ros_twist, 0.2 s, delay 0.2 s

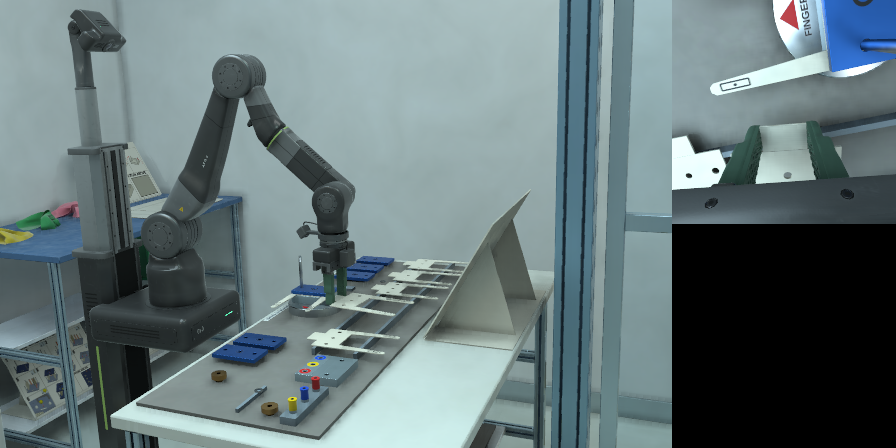R 515 -15 73, 0 0 -100, 14 99 0, 39. Base. Camera 1189 -1470 585, -41 89 -21, 91 41 -4

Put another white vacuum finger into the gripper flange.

twist: {linear: {x: -0.045, y: 0.058, z: 0.105}, angular: {x: -0.01, y: 0.00, z: -0.70}}
gripper: {position: 0.001}
cmd_vel: {linear: {x: 0.000, y: 0.000}, angular: {z: 0.00}}
